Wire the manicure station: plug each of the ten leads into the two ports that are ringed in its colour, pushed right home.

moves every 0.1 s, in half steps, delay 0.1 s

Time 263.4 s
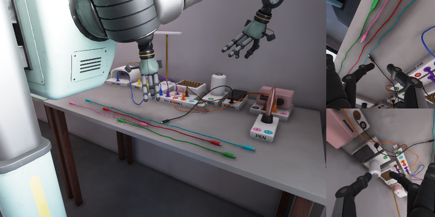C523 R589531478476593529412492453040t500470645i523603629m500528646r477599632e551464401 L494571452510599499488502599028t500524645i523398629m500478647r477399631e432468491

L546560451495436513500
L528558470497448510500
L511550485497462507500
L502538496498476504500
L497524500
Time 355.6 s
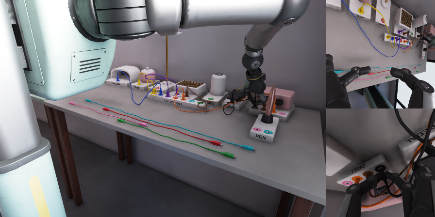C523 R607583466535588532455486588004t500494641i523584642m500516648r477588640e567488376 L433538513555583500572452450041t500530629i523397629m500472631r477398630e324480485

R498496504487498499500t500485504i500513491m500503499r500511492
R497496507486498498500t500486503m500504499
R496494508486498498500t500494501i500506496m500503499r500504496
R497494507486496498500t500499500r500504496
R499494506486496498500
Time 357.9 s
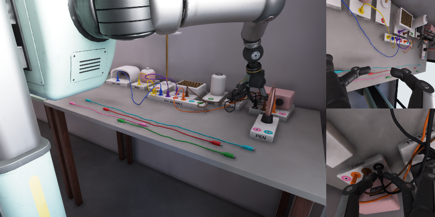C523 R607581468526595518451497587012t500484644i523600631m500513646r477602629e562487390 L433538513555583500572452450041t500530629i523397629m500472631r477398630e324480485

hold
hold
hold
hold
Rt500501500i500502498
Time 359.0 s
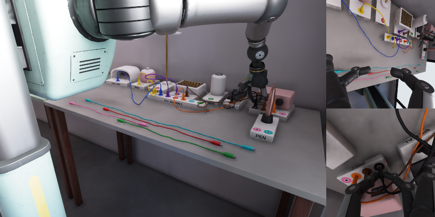C523 R608581468523595519452494588009t500488645i523599632m500514647r477602629e562487389 L433538513555583500572452450041t500530629i523397629m500472631r477398630e324480485

Rt500540469i500495504m500446449
R499498498t500539470i500495504r500494505
Ri500496503m500447450r500494505
Ri500497502r500493505
Rr500493505
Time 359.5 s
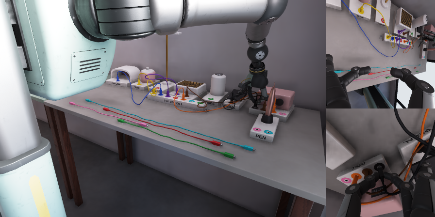C523 R608581468523595519452494588004t500490644i523591639m500512646r477593637e562488389 L433538513555583500572452450041t500530629i523397629m500472631r477398630e324480485

hold
Ri500497502r500495503
hold
hold
Rr500497502
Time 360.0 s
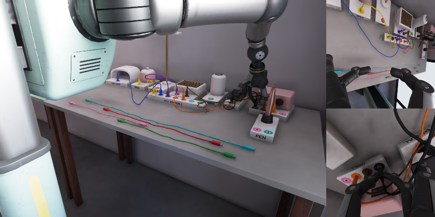C523 R608581468523595519452494588004t500490644i523588641m500512646r477586642e562488389 L433538513555583500572452450041t500530629i523397629m500472631r477398630e324480485

R497496500
hold
Rr500500499
hold
Rt500536473m500448453r500502499
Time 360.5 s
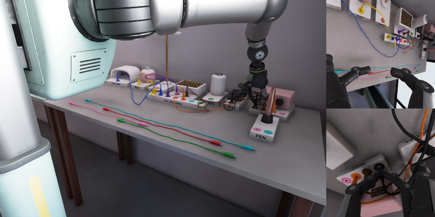C523 R608581468523595519452494588004t500490644i523587641m500512646r477583643e562488389 L433538513555583500572452450041t500530629i523397629m500472631r477398630e324480485

Rt500525484i500505496m500460471r500508496
Rt500504497i500507495m500486493r500513491
Rt500492501i500513490m500504500r500514489
R499498498t500491501m500506500r500511491
Rt500492501i500508493m500507501r500508494
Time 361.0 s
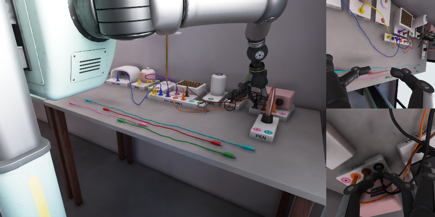C523 R607581468523595519452494587012t500484645i523598633m500514646r477599632e562487389 L433538513555583500572452450041t500530629i523397629m500472631r477398630e324480485

Rt500495501m500506501
Rt500499500m500505501
hold
R499496498497500500500
R498494501495498496500
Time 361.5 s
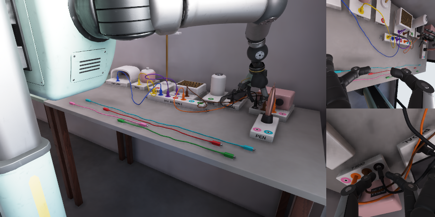C523 R608581468523596519452494588021t500480645i523602629m500519647r477603629e562487390 L433538513555583500572452450041t500530629i523397629m500472631r477398630e324480485

R496494505492498496500m500501500e486494532
R496492505488500494500
R495488506486500490500m500500499
R493488507484498491500
R495488506485498493500
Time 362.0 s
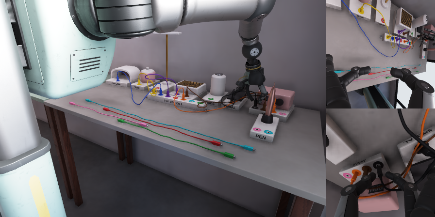C523 R607580470528595510451505587020t500480645i523602629m500518646r477603629e559486397 L433538513555583500572452450041t500530629i523397629m500472631r477398630e324480485

R496490505488500494500m500501501
R497492502494500495500
R499496498498500497500
R499498498m500501501
hold
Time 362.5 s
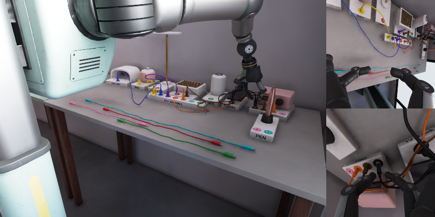C523 R606578471532595503451514586019t500480645i523602629m500517647r477603629e554486404 L433538513555583500572452450041t500530629i523397629m500472631r477398630e324480485

hold
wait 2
R500498497t500503500m500498500
R503500498t500505500m500495500
R502500499t500505500m500495500
Rt500505500m500495500
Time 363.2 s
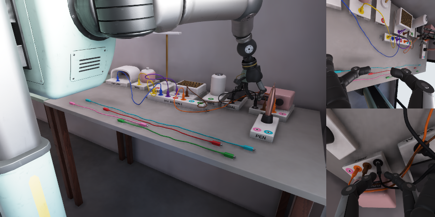C523 R607578471532595503451514586013t500483645i523602629m500514647r477603629e554486405 L433538513555583500572452450041t500530629i523397629m500472631r477398630e324480485

Rt500505500m500495500
R500498497t500500499m500495500
Rt500499500m500494500
Rm500494500
Rm500494500
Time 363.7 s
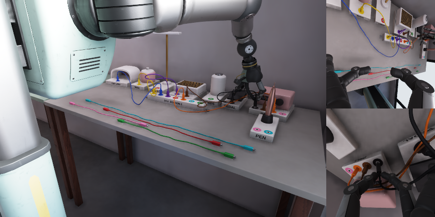C523 R607578471532595503451514586005t500485645i523602629m500507647r477603629e554486405 L433538513555583500572452450041t500530629i523397629m500472631r477398630e324480485

Rt500508497m500488494r500499501
Rt500525488i500497503m500466476r500496503
Rt500538475i500495505m500452453r500494505
Rt500541470i500494505m500449445r500494505
Rt500539471i500494505r500494505
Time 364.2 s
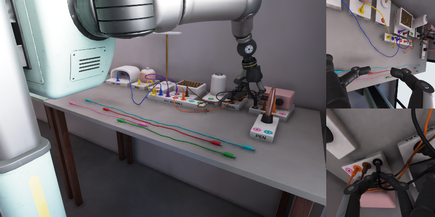C523 R607578471532595503451514586000t500487644i523600632m500503646r477598633e554486405 L433538513555583500572452450041t500530629i523397629m500472631r477398630e324480485

Rt500534476i500494505m500455453r500494505
Rt500528482i500493505m500459462r500493505
Rt500523487m500464471r500493505
Rt500518491i500493504m500470478r500493504
Rt500515493i500493504m500474482r500494504
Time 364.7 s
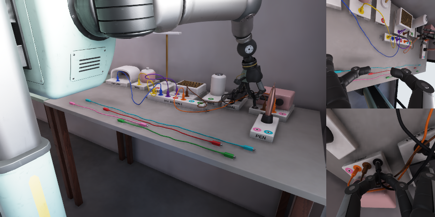C523 R607578471532595503451514586000t500491642i523591639m500501645r477590639e554486405 L433538513555583500572452450041t500530629i523397629m500472631r477398630e324480485

Ri500493504r500496502
Ri500493504m500473482r500497501
R499500496r500500499
Rt500519490m500470479r500498501
Ri500498501m500471479r500496502
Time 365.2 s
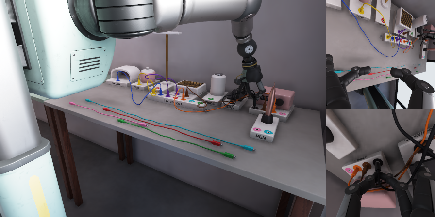C523 R607578471532595503451514586000t500490643i523582644m500501645r477583643e554486405 L433538513555583500572452450041t500530629i523397629m500472631r477398630e324480485

Rt500517492m500473482r500495503
Rr500497501
R500502497503500500500i500499500
R502504496508500501500r500499500
R504506495517500503500i500499500r500498501
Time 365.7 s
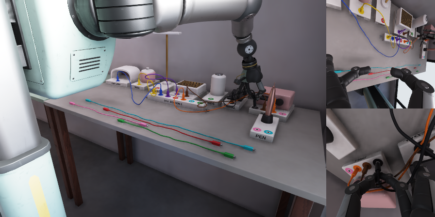C523 R607578471532595504451513586000t500490643i523580644m500501646r477579645e554486404 L433538513555583500572452450041t500530629i523397629m500472631r477398630e324480485

R504506495521500502500t500519490i500498501m500470479
R504506495524502503500t500523487m500465473r500499500
R502506496525500504500t500526484m500461467
R502504496521500505500t500530481m500457461
R502502496t500532477m500454454
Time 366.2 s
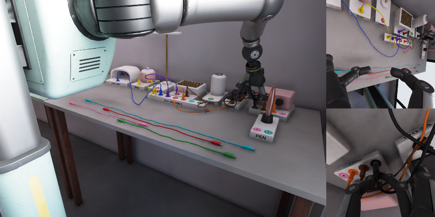C523 R608580471530593521451496587000t500491643i523578645m500501645r477577645e562487390 L433538513555583500572452450041t500530629i523397629m500472631r477398630e324480485

R500500497503502500500t500535473m500452447
R500500497t500535474
R502500496t500534475
R501500494503500500500
R501500494
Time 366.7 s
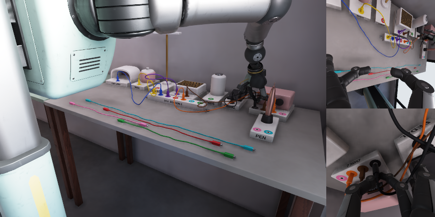C523 R609581471529592525452491587000t500492642i523578645m500502645r477578645e563487387 L433538513555583500572452450041t500530629i523397629m500472631r477398630e324480485

R501500494500502500500
R500500497
hold
hold
hold
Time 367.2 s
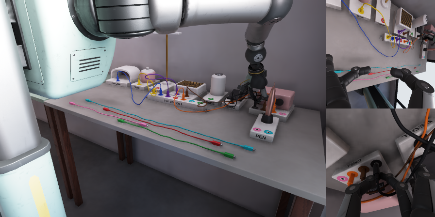C523 R609581470529592525453491588000t500492642i523578645m500502645r477578645e564488386 L433538513555583500572452450041t500530629i523397629m500472631r477398630e324480485

R497492495
R494486495
R490480492
R488474489
R481466487e503476483
